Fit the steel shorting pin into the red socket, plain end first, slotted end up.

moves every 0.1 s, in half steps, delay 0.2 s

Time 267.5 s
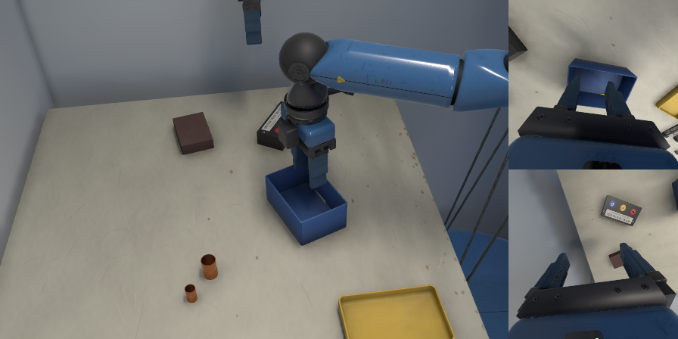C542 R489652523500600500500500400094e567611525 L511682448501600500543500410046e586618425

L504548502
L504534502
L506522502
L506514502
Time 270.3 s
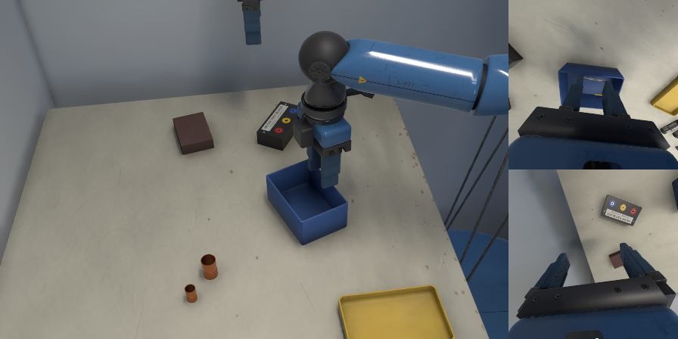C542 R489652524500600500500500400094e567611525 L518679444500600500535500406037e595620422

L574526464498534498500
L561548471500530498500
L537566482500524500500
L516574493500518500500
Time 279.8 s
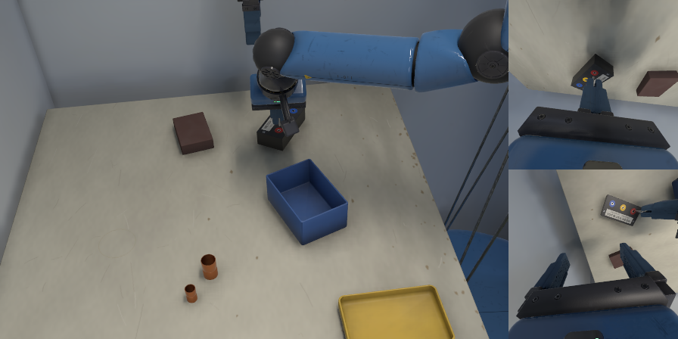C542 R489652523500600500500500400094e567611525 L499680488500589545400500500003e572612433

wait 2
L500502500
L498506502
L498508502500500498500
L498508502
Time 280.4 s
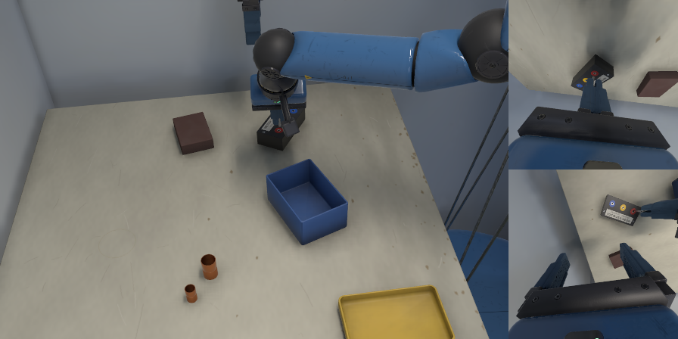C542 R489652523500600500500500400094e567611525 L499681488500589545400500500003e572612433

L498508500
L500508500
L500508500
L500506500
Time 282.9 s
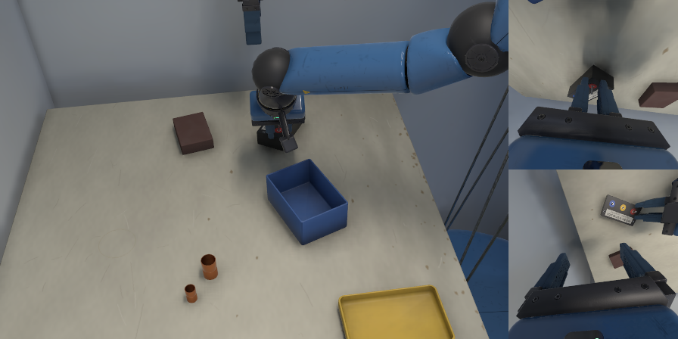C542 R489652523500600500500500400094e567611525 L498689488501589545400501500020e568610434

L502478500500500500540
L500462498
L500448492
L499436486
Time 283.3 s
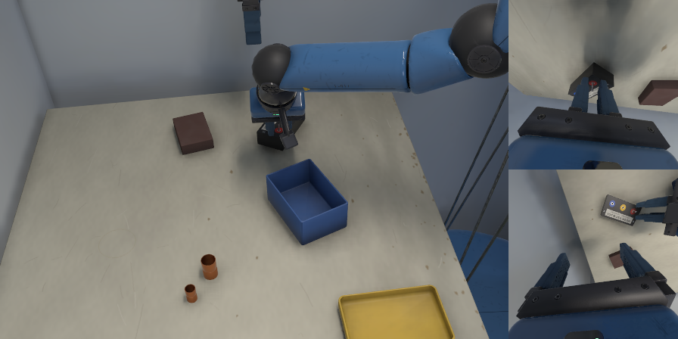C542 R489652523500600500500500400094e567611525 L498686488500589545400500500020e570611434

L499428482
L501428482
L501434482
L499454488
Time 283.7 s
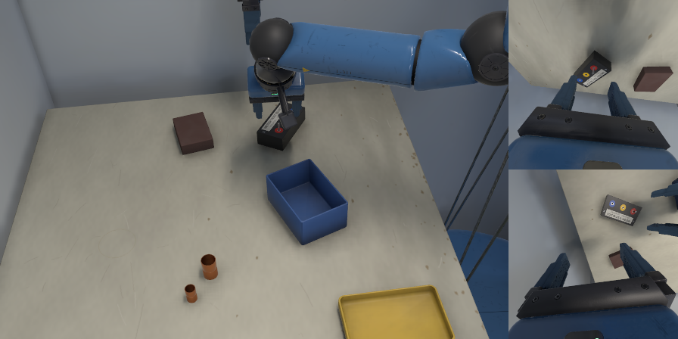C542 R489652523500600500500500400094e567611525 L498673485500589545400500500060e573613431

L500478494
L500492498
hold
hold
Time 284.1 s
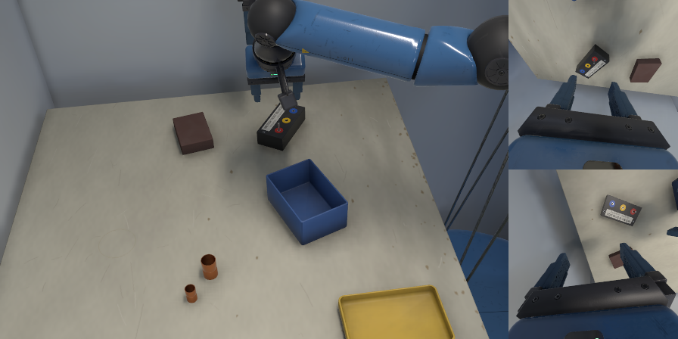C542 R489652523500600500500500400094e567611525 L498662483500589545400500500060e574613430

hold
hold
hold
hold
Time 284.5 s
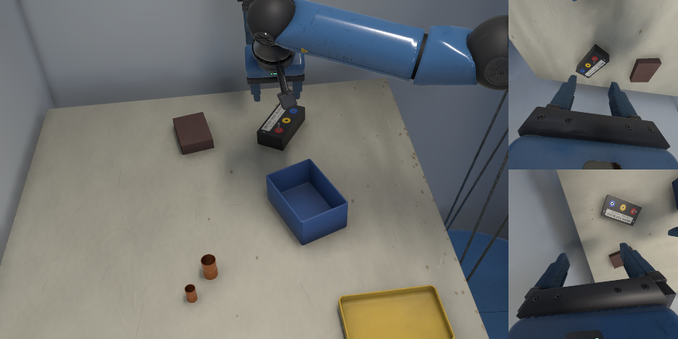C542 R489652523500600500500500400094e567611525 L498662483501589545400500500060e574613430

hold
hold
hold
hold
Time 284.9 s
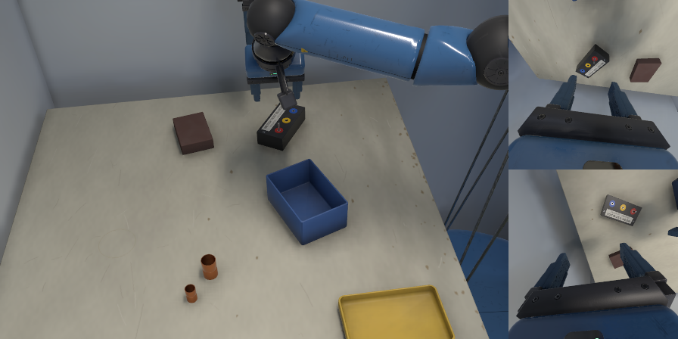C542 R489652523500600500500500400094e567611525 L498662483501589545400501500060e574613430

done
